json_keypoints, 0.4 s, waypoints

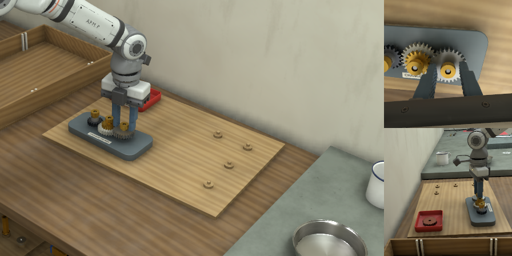R 600 -173 78, 0 0 -100, 22 -98 0, 32. Base. Camera -466 -998 948, 72 43 -54, 55 -83 9
{"arm": {"points": [599.5, -173.1, 198.3, 593.9, -147.1, 78.4, 605.1, -198.1, 78.2]}, "base": [0.0, 0.0, 0.000]}

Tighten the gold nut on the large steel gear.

{"arm": {"points": [599.5, -173.0, 199.2, 582.2, -152.7, 79.3, 616.4, -192.2, 79.1]}}
